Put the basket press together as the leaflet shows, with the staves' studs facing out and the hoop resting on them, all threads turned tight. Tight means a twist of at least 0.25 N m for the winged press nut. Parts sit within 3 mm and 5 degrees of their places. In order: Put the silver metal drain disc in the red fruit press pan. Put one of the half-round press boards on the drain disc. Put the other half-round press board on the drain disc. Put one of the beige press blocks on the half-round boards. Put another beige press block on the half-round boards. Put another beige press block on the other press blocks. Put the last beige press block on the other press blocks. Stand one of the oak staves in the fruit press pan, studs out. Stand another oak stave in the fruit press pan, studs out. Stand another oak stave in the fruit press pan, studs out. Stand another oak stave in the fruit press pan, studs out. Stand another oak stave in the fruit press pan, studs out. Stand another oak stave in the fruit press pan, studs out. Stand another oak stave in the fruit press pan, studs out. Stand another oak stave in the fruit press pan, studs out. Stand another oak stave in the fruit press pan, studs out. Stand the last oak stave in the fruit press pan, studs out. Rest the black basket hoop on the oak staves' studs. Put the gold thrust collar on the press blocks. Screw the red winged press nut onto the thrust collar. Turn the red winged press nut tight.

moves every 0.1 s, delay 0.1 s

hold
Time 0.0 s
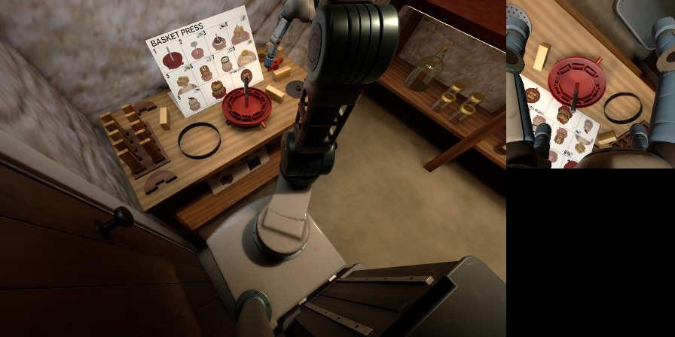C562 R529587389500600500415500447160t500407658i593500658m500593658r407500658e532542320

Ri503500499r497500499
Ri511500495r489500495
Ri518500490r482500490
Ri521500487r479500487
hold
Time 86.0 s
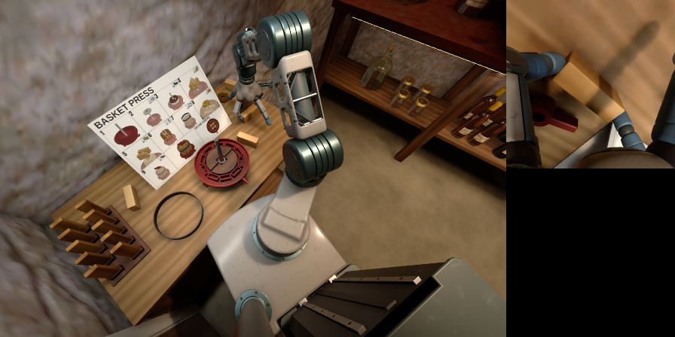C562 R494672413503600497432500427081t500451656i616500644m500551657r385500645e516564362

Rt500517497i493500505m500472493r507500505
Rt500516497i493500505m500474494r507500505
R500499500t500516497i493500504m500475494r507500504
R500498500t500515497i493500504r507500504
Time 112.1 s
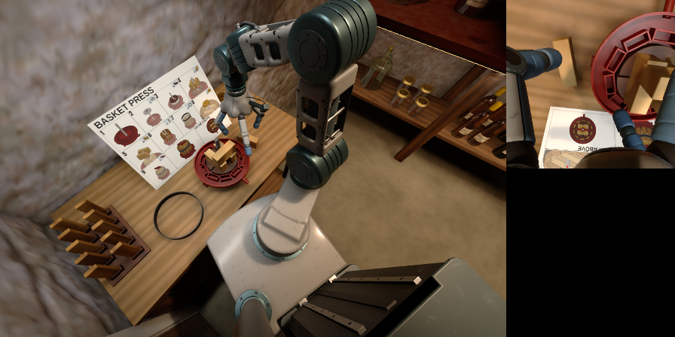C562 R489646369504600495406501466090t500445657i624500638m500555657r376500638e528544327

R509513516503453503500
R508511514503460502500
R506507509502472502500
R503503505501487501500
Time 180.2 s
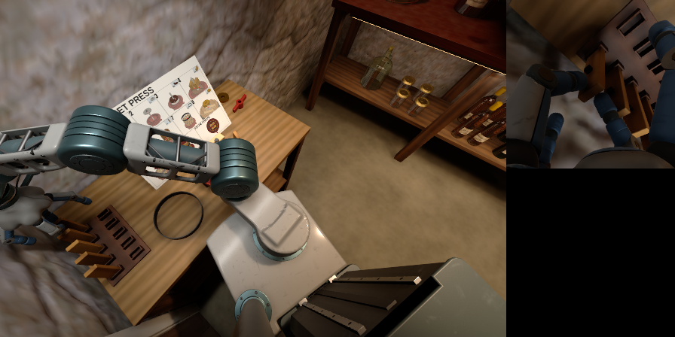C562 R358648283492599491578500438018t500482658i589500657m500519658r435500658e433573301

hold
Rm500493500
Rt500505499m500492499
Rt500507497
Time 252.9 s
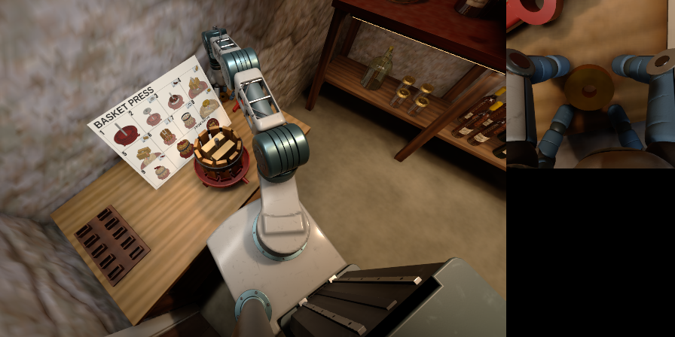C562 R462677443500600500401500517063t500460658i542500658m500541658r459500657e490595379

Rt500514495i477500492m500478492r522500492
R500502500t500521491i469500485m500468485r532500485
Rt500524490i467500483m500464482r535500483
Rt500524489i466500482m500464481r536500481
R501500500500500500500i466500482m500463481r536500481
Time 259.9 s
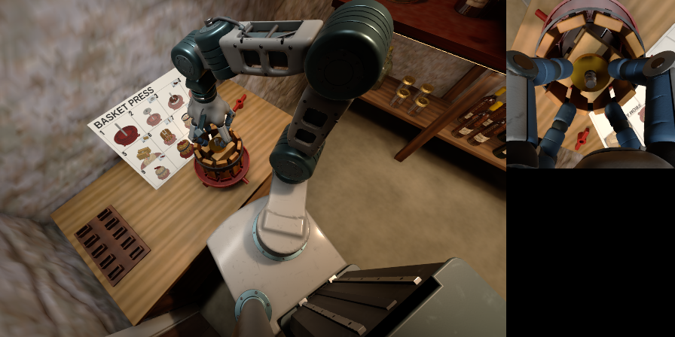C562 R470628347500600500434500575060t500460657i539500657m500539657r461500657e532542317

R503494522499504501500t500512496i483500494m500482494r516500495
R507496539498506501500t500504499i494500499m500494499r505500499e491499511
R511504551499507501500t500512496i482500494m500483494r518500494
R513514558500508500500t500496502i507500503m500507503r494500503
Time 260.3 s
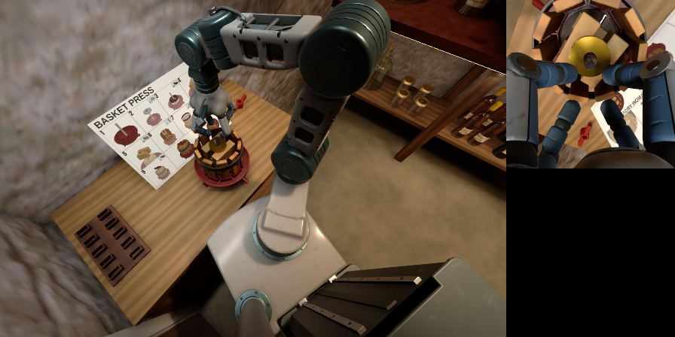C562 R471627356499600499438500578042t500468655i529500654m500529654r470500654e530542319

R514521559501508500500
R515525559501507500500
R517526559501507501500
R517526558501507501500
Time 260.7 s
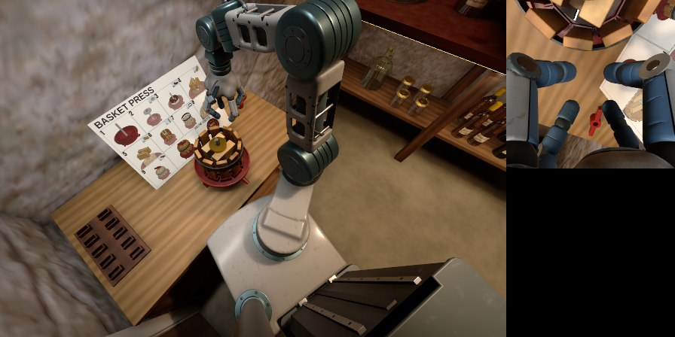C562 R477635380498600498447501585050t500465657i534500657m500534657r466500657e523544330

R517527558501506501500
R516528557501507501500
R513529557501508501500
R507531555501508500500
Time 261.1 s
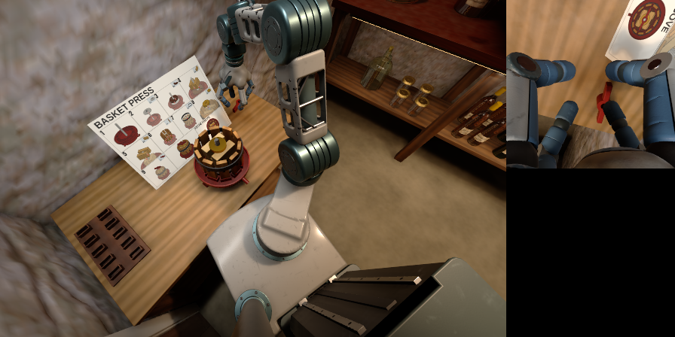C562 R484647407497600498457501590052t500464657i536500657m500536657r464500657e516554353

R500534553502509498500
R494534544502509497500e482536535
R492531531502507497500
R494522518502504498500
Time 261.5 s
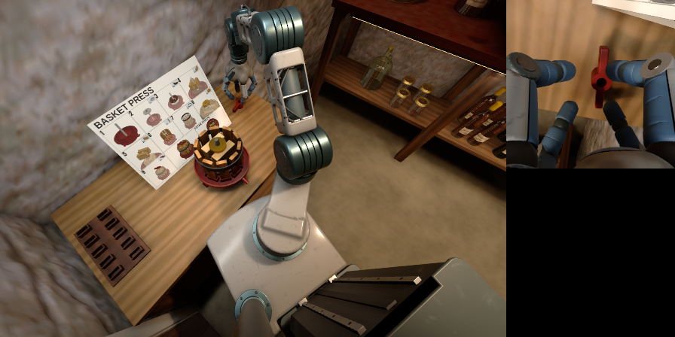C562 R485659425499600498467501594053t500464657i536500657m500536657r464500657e511565365

R496510508502502499500
hold
hold
hold
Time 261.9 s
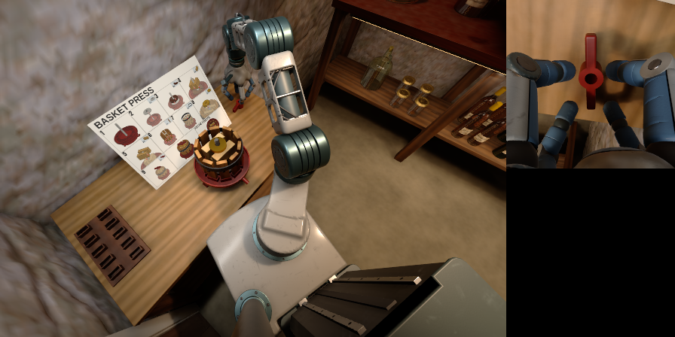C562 R483665430500600500471500596053t500464657i536500657m500536657r464500657e508571369

R499511499500499500500
R499521499
R499525500500499500500
R500521500
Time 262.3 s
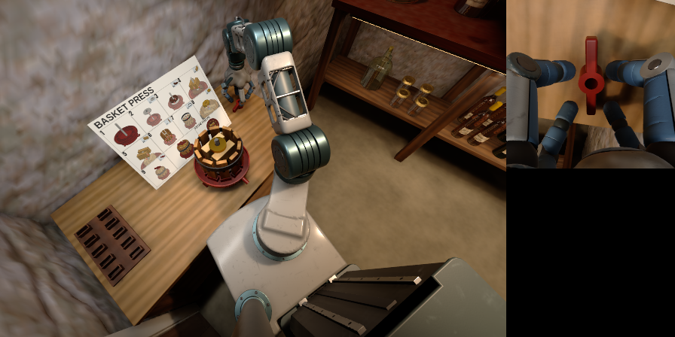C562 R483669430500600500470500595053t500464657i536500657m500536657r464500657e507572370

R500512499
hold
R500500500
hold
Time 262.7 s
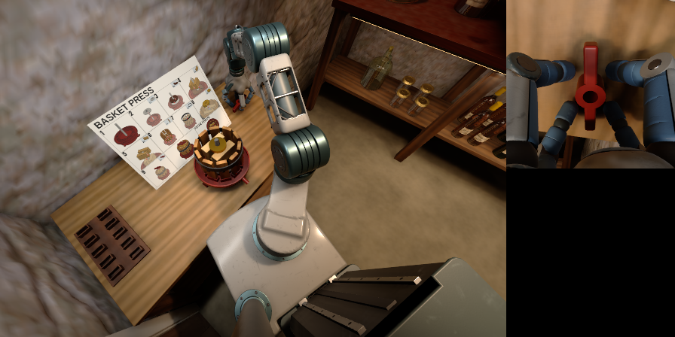C562 R483675430500600500469500595053t500464657i536500657m500536657r464500657e507575372

hold
Rt500511500i489500500m500489500r511500500
hold
Rt500511500i488500500m500488500r512500500
Rt500506498i490500497m500490497r510500497
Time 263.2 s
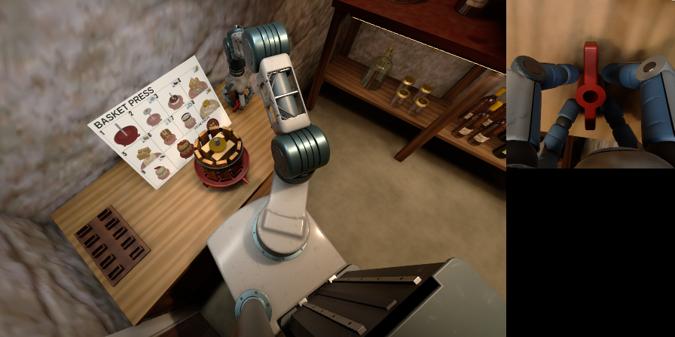C562 R483675430500600500469500595037t500472657i529500657m500529657r471500657e507575372

Rt500503500i496500500m500500501r501500500
Rt500507497i490500495m500489495r511500495
Rt500512494i481500491m500480490r520500490
Rt500514493i478500489m500476488r524500488
Rt500513494i480500490m500479489r522500489
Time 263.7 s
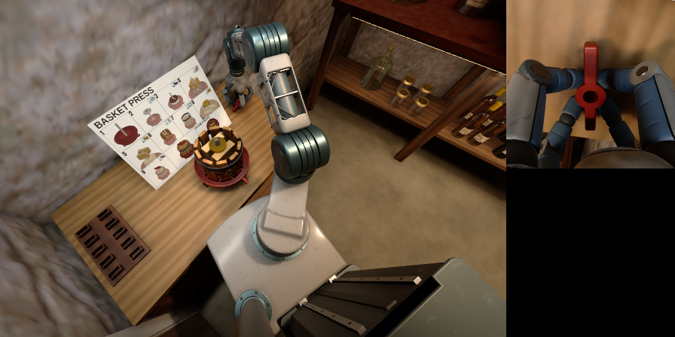C562 R483675430500600500469500595027t500477656i523500657m500524657r476500657e507575372

R500499500t500513494i479500489m500478489r522500489
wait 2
R500498500
R500497500
R500490498
R501478495500499501500
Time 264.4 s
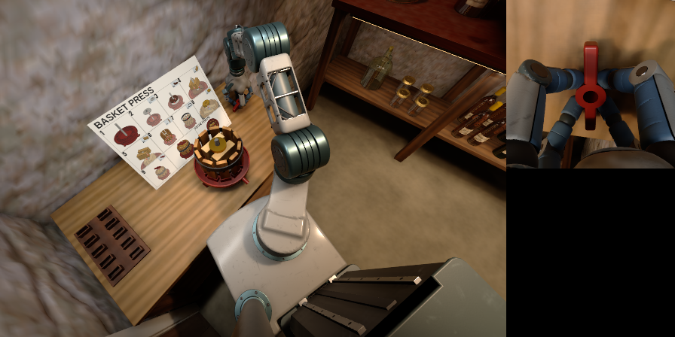C562 R483675430500600500469500595027t500477656i523500657m500523657r477500657e507575372

R503467486500498501500
R505459473500497501500t500515493i476500487m500475486r525500486
R503458460499495501500t500517491i473500484m500472484r528500484
R500459452499493500500t500519490i470500482m500469481r531500481
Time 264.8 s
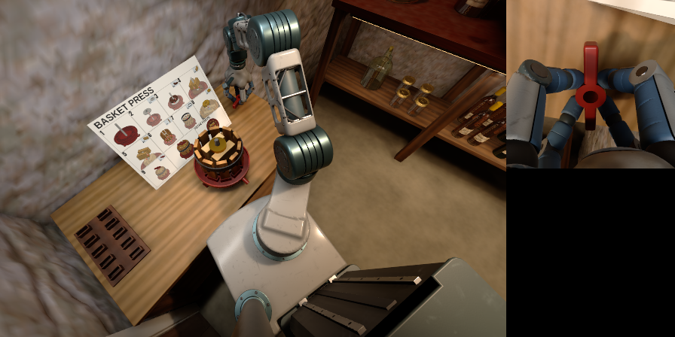C562 R484659420499600500465500594027t500478656i522500657m500523657r477500657e512561361

R496462448499492500500
R491464446500491499500t500519490m500468481r532500481
R489465446500491499500i469500481m500468480
R487464447499491499500
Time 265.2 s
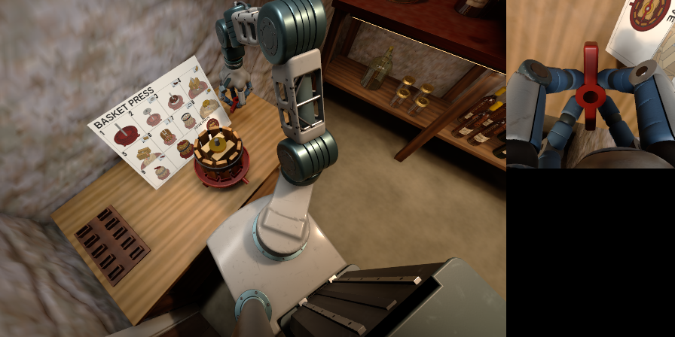C562 R482645400499600501455499589026t500478656i522500656m500523657r477500657e516551347

R488463447499491499500
R489463447499490499500e520489463
R488467445499490500500
R488472443499491500500
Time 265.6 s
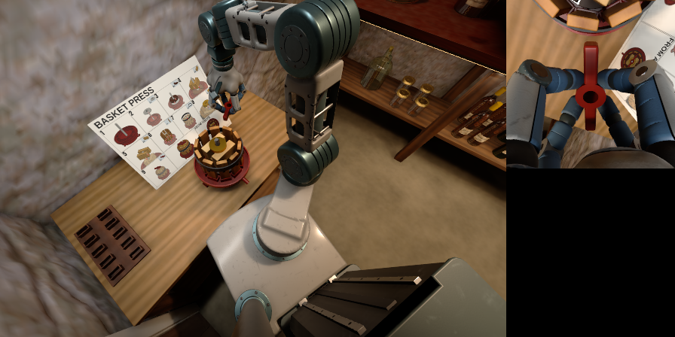C562 R477629376500600501442499582026t500478656i522500656m500523657r477500657e526543326

R486480442499491500500
R484488442499492500500
R486497450499493500500
R489504463499495500500
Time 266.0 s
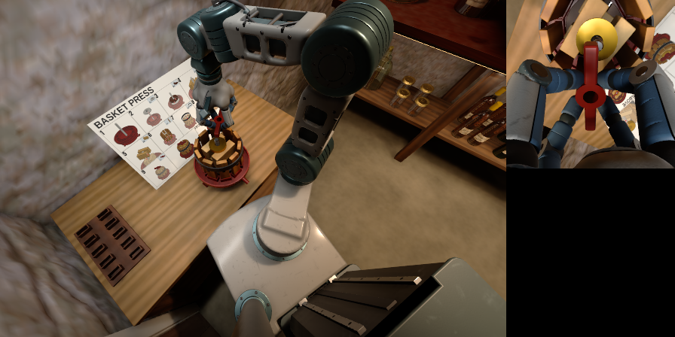C562 R472624355500600501434499575026t500478656i522500656m500523657r477500657e532542318

R493506478
R497504491499499500500
hold
hold
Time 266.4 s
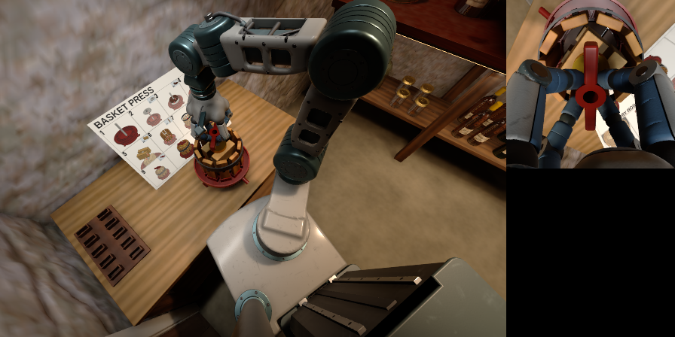C562 R470626347500600501431499573026t500478656i522500656m500523657r477500657e533542317

hold
R500500500
R500502500
R500504500
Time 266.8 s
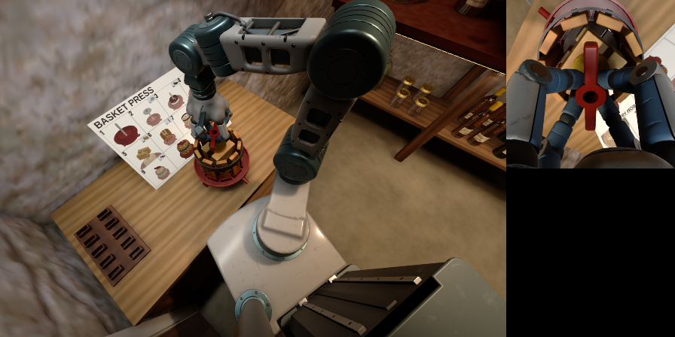C562 R470626347500600500431500573026t500478656i522500656m500523657r477500657e533542317

R500505500
R500505500
R500505499
R500505499
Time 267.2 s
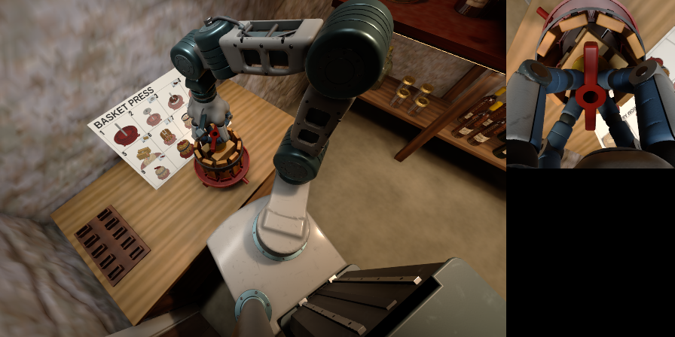C562 R470628347500600500431500573026t500478656i522500656m500523657r477500657e533542317

R500505500
R500499500
hold
hold
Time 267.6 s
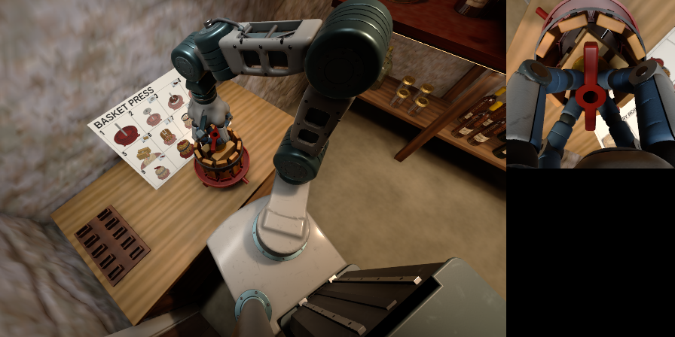C562 R470629347500600500431500573026t500478656i522500656m500523656r477500657e532542317

hold
hold
hold
R500499500500522500500m499467480r533500480
R500499500500545500500
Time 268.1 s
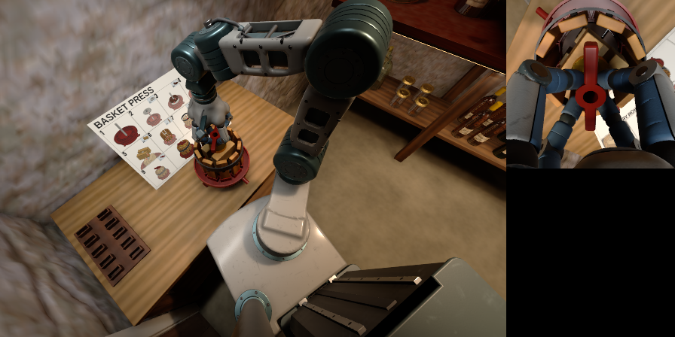C562 R470629347500600500434500575026t500478656i522500656m500523657r477500657e532542317

R500500500500555500500
R501499500500555500500m499467480
R501499500500555500500m499467480
R501500500500555500500m499467479
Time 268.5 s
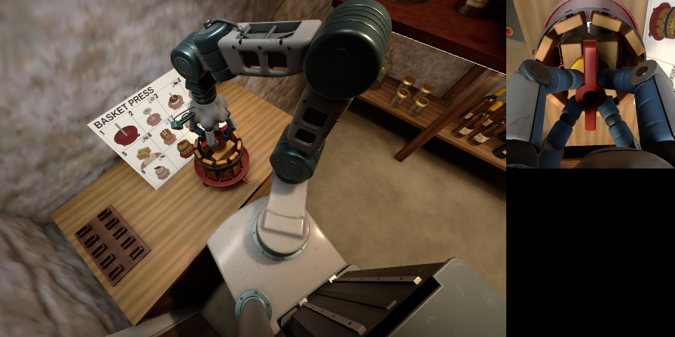C562 R470629347500600500505500600026t500478656i522500656m500523657r477500657e532542317

R501500499500555501500m499467479
R501499499500556501500m499468480
R501499499499556500500i469501480m499467479
R501500499499552500500m499467480
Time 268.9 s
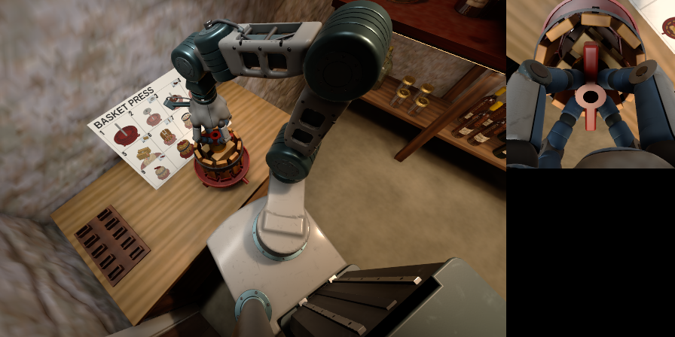C562 R470629347500600500576500565026t500478656i522500656m500523657r477500657e532542316

R501499499500533500500m499467479
Rm499467479
Rm499467479
Rm499467479
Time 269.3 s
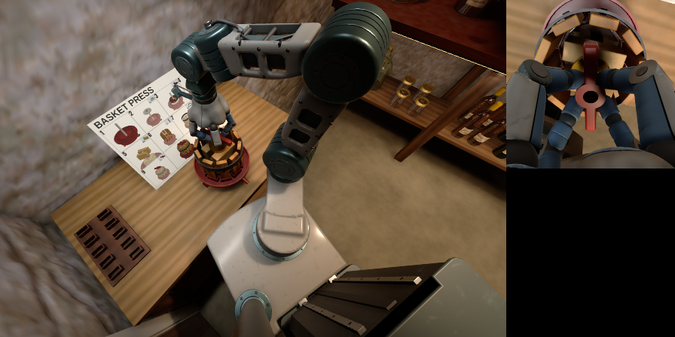C562 R470629347500600500595500531026t500478656i522500656m500523656r477500657e532542316

Rm499467479
R500499500500500500500m499467479
Rm499467479
Rm499467479
Rm499467479
Rt500512494i480500489m499479489r521500489
Rt500502499i496500498m500496498r504500498
Rt500498500i502500500m500502500r498500500
R500500499t500498500i502500500m500502500r498500500
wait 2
R501497500
R501488500
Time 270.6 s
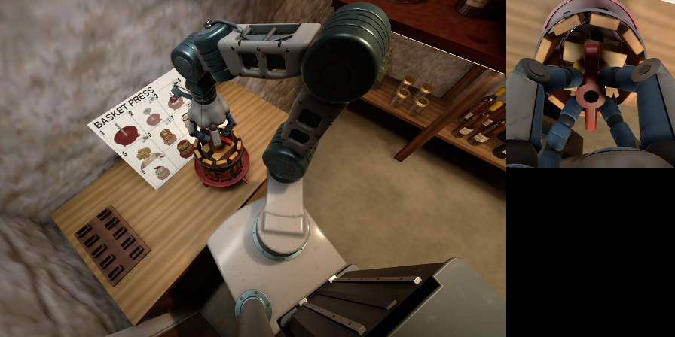C562 R470629347500600500595500531032t500475656i526500657m500526657r474500657e531542316

R501481499
R500480499i499500499
R500484500t500499500i501500500m500501500r499500500
R500491501r498500500
